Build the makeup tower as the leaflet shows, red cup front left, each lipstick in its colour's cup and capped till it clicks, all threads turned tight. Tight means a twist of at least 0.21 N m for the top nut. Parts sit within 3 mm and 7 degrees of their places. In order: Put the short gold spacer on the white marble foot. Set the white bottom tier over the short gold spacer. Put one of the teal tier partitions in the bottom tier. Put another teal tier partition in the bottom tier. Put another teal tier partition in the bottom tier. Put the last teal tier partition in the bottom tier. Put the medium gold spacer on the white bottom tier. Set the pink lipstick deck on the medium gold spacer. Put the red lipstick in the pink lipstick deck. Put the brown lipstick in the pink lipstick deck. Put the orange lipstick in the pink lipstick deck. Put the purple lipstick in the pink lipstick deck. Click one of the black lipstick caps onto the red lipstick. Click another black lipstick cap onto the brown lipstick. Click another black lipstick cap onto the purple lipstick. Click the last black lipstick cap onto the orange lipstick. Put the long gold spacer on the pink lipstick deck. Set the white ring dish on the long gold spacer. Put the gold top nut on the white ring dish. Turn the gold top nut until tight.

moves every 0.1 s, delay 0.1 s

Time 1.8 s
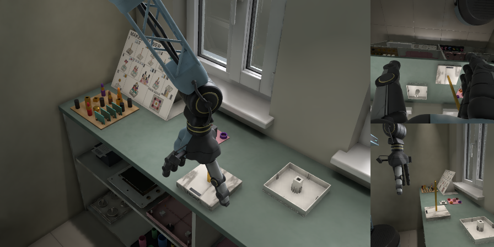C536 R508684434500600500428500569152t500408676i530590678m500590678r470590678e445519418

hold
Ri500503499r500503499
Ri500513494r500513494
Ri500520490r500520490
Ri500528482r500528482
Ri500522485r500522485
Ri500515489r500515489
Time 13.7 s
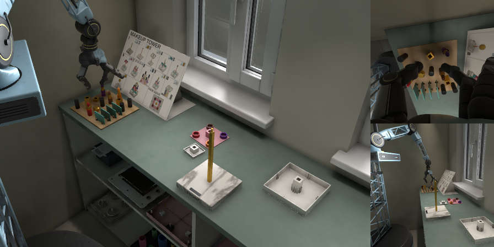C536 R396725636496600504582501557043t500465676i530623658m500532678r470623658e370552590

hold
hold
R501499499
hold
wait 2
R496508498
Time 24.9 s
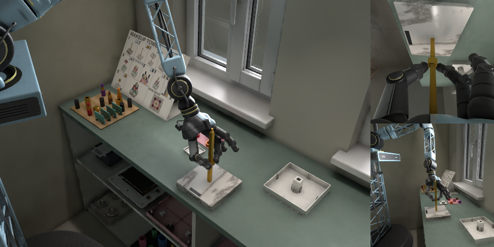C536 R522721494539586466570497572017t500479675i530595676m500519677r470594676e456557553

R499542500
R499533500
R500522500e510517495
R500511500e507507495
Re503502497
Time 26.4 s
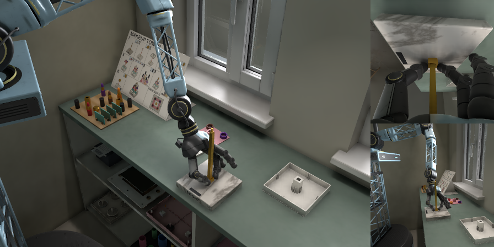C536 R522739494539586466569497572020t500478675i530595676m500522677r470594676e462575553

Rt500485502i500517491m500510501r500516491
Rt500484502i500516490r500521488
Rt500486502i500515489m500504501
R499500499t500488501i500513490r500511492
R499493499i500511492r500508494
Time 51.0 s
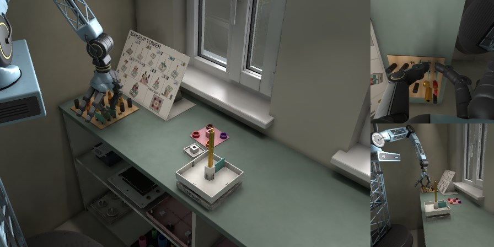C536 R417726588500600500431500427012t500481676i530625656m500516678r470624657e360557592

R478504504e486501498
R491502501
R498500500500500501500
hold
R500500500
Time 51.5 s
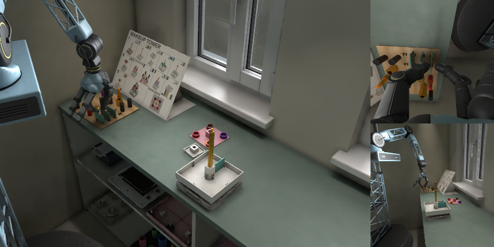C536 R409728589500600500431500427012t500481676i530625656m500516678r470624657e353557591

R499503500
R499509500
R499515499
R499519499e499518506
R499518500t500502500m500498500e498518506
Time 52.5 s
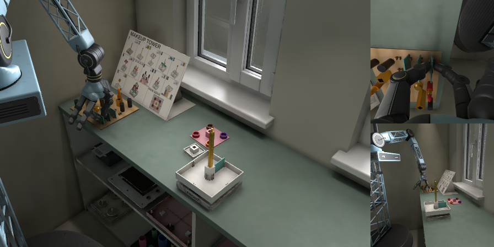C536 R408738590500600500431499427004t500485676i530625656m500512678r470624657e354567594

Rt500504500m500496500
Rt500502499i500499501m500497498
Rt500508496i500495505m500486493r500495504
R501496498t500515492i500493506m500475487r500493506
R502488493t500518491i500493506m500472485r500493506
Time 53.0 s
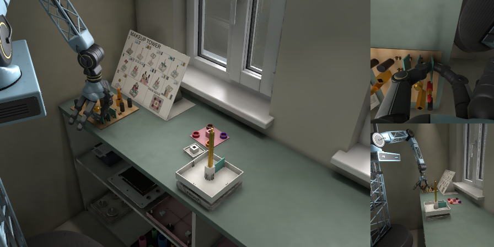C536 R408738589500600500431499427000t500488675i530623659m500510677r470622659e354567594

R506482483i500492506r500492506e501486496
R512481467i500492506r500492506e504488497
R519482454i500492506r500492506e509493499
R523484446499501501500i500492505r500492505e515498501
R527485444i500492505r500492505e520503503
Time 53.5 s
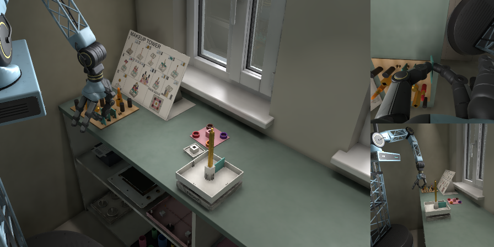C536 R413730577500600500431500427000t500489675i530612667m500509677r470612667e356562593

R529486444i500492505r500492505e525506504
R530486445i500492505r500492505e529509504
R532487446e535511504
R534487447499500501500e540512504
R535488448e546512502
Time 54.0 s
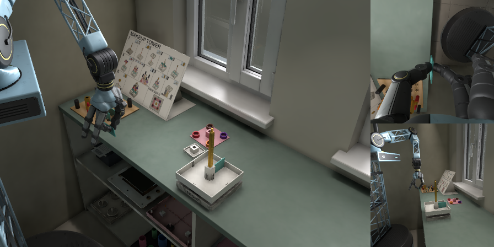C536 R429722545499600499431499428000t500489675i530600674m500509677r470600675e370565595

R537488449e550511500
R538488450499501500500e553512496
R540489451e556512493
R541490453499500501500e557511490
R543490454e557511487
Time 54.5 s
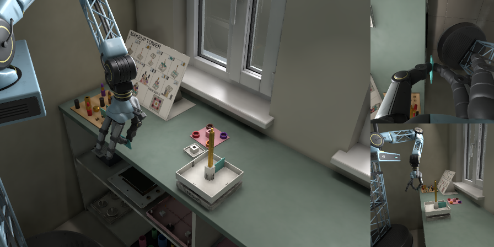C536 R449716519498600498430497428000t500489675i530600675m500509677r470599675e397571593

R545490455499500500500e556509483
R546490457499501500500e554508480
R547490459e552508477
R548491460499500500500e549507476
R550491462499500500500e547507474
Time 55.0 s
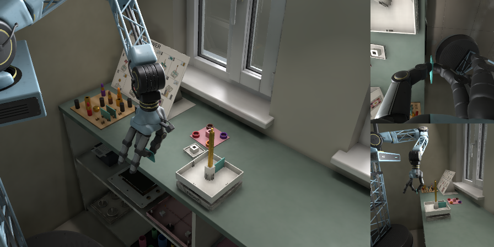C536 R473710496496600497430496428000t500489675i530600675m500509677r470599675e426576583

R552492463e544508474
R553492466499500500500e541509472
R554493468499500500500e538509472
R556493471e536509471
R557495474499501500500e534511471
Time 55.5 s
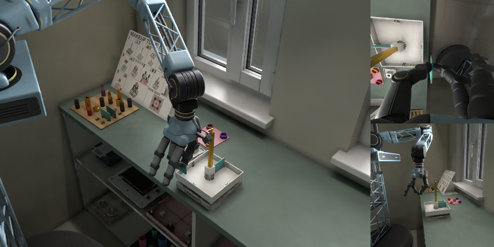C536 R500706477495600496430494429000t500489675i530600675m500509677r470599675e450580568

R559496476e532514471
R561498482e529515472
R562501487e527517472
R558507498499500500500e522518476
R549516514e513523487
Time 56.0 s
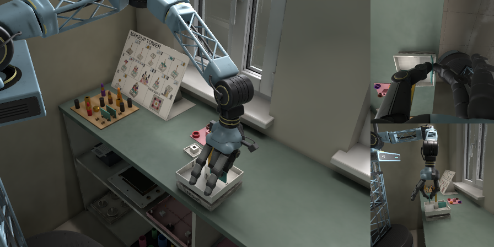C536 R532705467494600495430492429000t500489675i530600675m500509677r470599675e466588552

R528523528
R499526535
R479524532e480507525
R476517524e481506523
R483511515e487503515
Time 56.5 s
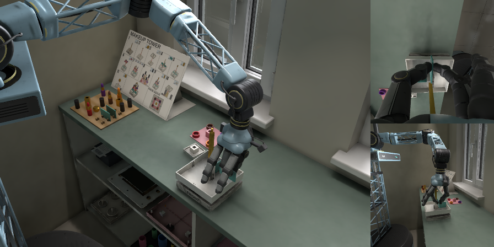C536 R538716479494600494430491429000t500489675i530599675m500509677r470599675e466597554

hold
R498501501
hold
hold
R497504502499500501500
R495508504499500502500
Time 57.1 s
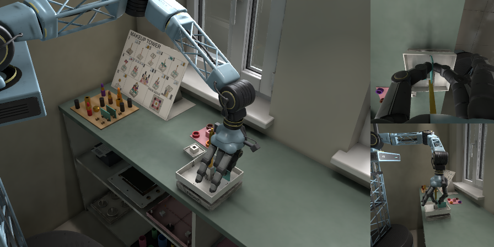C536 R534719483494600494430492429000t500489675i530599675m500509677r470599675e463597558

R496511504
R499512502
R500513500
R500514500
R500514500
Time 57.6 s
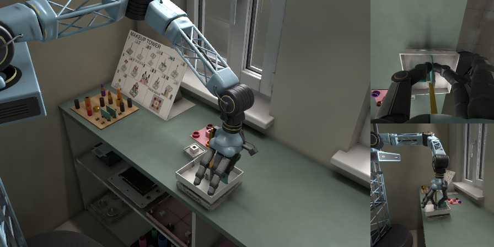C536 R532724484492599493430490429000t500489675i530599675m500509677r470599675e463601558

R500513500
R500508500
Re498506502
hold
hold
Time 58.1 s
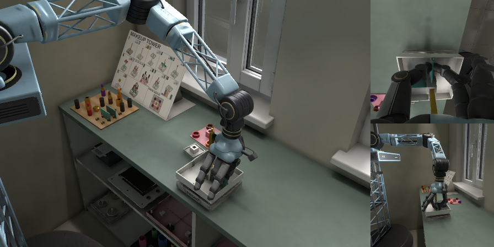C536 R533729484492599493430490429000t500489675i530599675m500509677r470599675e463604557

hold
R499500500t500511495m500484492
Rt500502499m500497499
Rt500499500m500501500
hold
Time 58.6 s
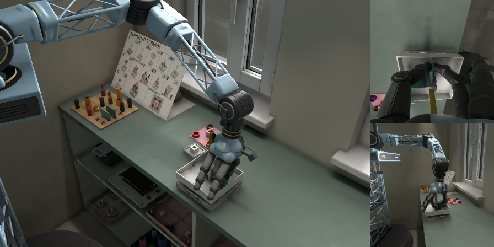C536 R532729484492599493430490429000t500488675i530599675m500510677r470599675e463604557

Rt500499500
R500501500t500499500m500500499
Rt500496500m500503500
Rt500492500i500511493m500508500r500511493
Rt500491501i500514491m500509501r500515491
Rt500494501i500515491m500506501r500515490
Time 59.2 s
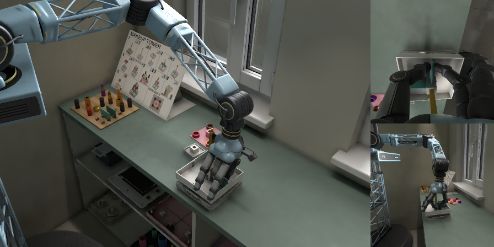C536 R532729484492599493430490429006t500484675i530601674m500514677r470601674e463605557

R501498499i500514490m500502501r500514490
R505488496i500512490r500510491
R511476492t500502500i500510492m500499500r500511491
R517465487m500497499e508484491
R521458483t500506498i500499501m500491497r500504497e509481488
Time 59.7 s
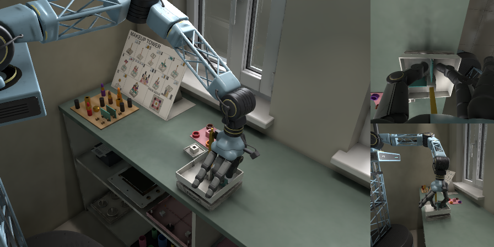C536 R535724483492599493430490429017t500479676i530622659m500519678r470619662e464601556

R523451481t500501500i500500499m500498500r500503497e511477485
R523446480t500505498i500497502m500494498r500499500e511476484
R514442480501499501500t500499501i500502498m500503502r500502498e508470486
R498448482m500503501e502466491
R472460491502500501500e490465505
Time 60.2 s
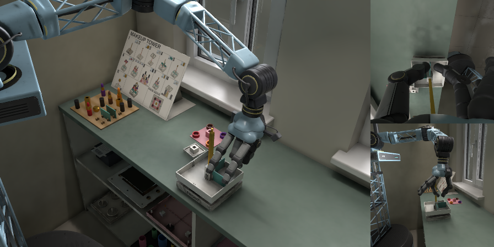C536 R545698473492599494430490429007t500483675i530622658m500513677r470623658e469589549

R449474501503500501500e478471520
R437488510t500499500
R435497516502500502500
R437502521502500502500e467482528
R438505524502500502500e465489530
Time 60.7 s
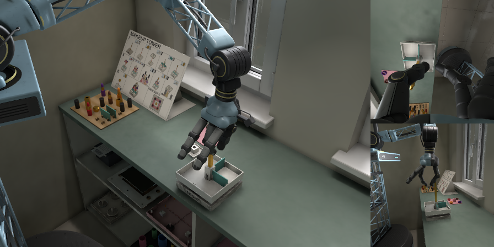C536 R524686473492600497431493428012t500481676i530624657m500517678r470625657e458573558

R439508528e463490529
R440509531501500502500e462489527
R442510533502500502500e460492527
R444511535502500502500e459492525
R446513538502499502500e457492524
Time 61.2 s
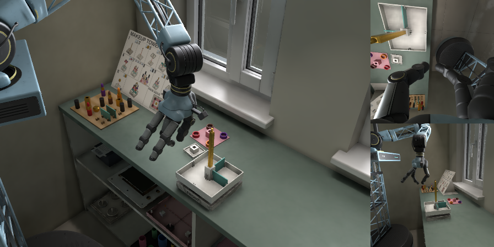C536 R490690489491600501431494428013t500481676i530624657m500517678r470625657e438567573

R448513539e455493522
R450514540501500502500e453495522
R452514543502500502500e452496520
R454515545e450496517
R456516546502500501500e449495515
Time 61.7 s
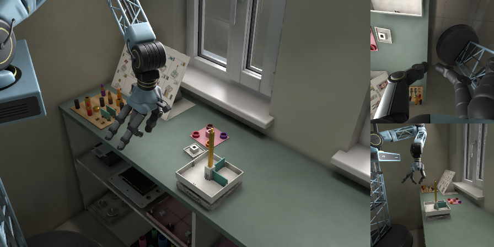C536 R463697511489599504431495428013t500481676i530624657m500517678r470625657e414563585

R457516547502500501500e450496512
R460516548502500501500e450496510
R462516550502500501500e451497507
R463517551503500501500e452497506
R465518553e455498503
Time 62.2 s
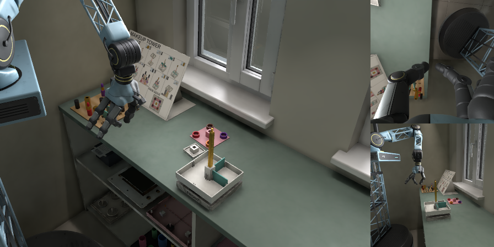C536 R441705536488599506431496428013t500481676i530624657m500517678r470625657e386561592

R468518554502499501500e458499502
R470518555502499501500e464500500
R472519556503500501500e468502500
R474520557e471505500
R477521556502500500500e474507501
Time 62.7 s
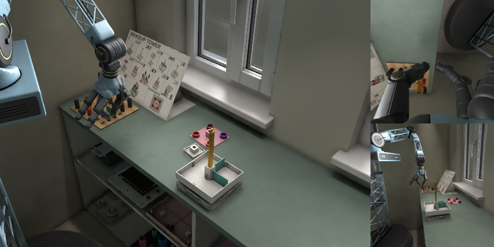C536 R424715565486599510431497427013t500481676i530624657m500517678r470625657e365561593

R480521555503500501500e481509502
R484520550e488512502
R489518538503500501500e493512503
R494514525
R497508511
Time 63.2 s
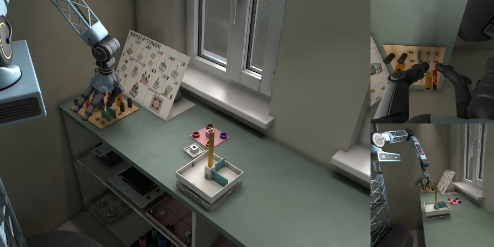C536 R415726592485598512431499427013t500481676i530624657m500517678r470625657e356567594

hold
R501500499
hold
R500500500
hold
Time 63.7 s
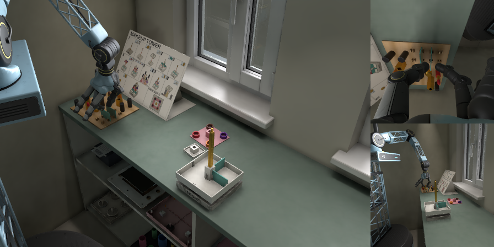C536 R414728595485598514431499427013t500481676i530624657m500517678r470625657e356568595

R500503500500499500500
R501510500
R501516500
R500518499e501518505
R500516500t500503500m500497500e500517504
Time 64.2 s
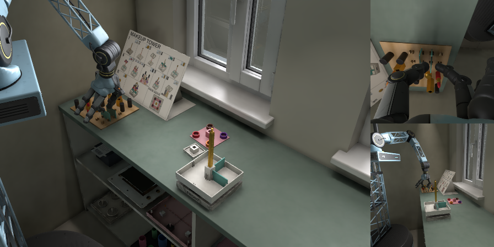C536 R414732595484598513432499427013t500481676i530624657m500517678r470625657e357571596

R500512499t500505500m500495500e499513503
R501508499e502508501
R501504500t500505500m500495500
R500502500t500505500m500495500
Rt500505500m500495500
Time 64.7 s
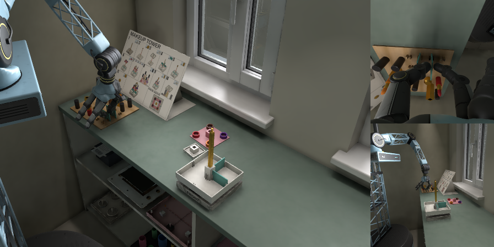C536 R414738595484598514432499427004t500485676i530624657m500512678r470625657e357577597

Rt500501500m500499500
Rt500506497i500497503m500489495r500497503
Rt500513493i500494505m500478488r500493506
R500494500500499500500t500519490i500493506m500470483
R501484499500498500500i500492506m500472484r500493506
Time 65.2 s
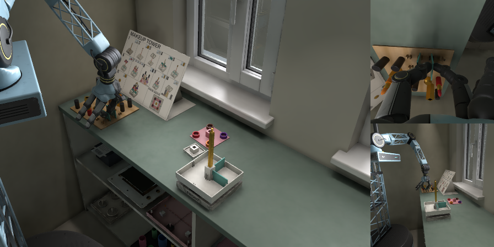C536 R414738595485598514432499427000t500488675i530622659m500509678r470623659e357577597

R505477496500491500500i500492506r500492506e497484497
R511477491500479500500i500492506m500472485r500492506e501489498
R518480485499470501500i500492505r500492506e508495500
R526482478499467501500i500492505r500492505e514499501
R532482473499466501500i500492505r500493504e517501502
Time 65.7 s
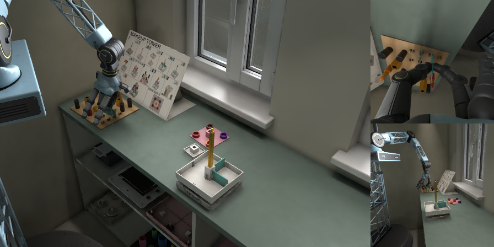C536 R418728591482598509454499411000t500489675i530611668m500509677r470612668e358571596

R534484469499466501500i500492505r500497502e519503502
R536485468499465500500i500492505r500496502e519505502
R538487466498465500500i500493504r500495503
R539487465498466500500r500497502
R540489463498466500500i500498501r500497501e522504501
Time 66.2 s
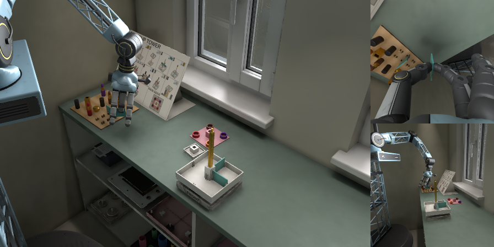C536 R436720575480598495516498401000t500489675i530599675m500509677r470603673e368573597

R541489463499465499500e521505500
R541490463499465499500r500499500e521504500
R542490462499466499500i500499500r500497501e524502499
R542492461499466499500r500496502
R540493462499466499500e532491494
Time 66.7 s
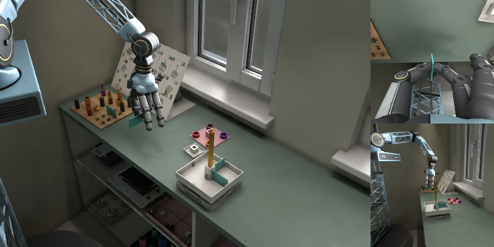C536 R458714555488598483571496430000t500489675i530597676m500509677r470600674e381574596

R539494463499467499500i500498500r500496502e534487492
R538495464499468498500
R536497466499470498500
R533497469499472498500e532492489
R531499471499473499500e533493488
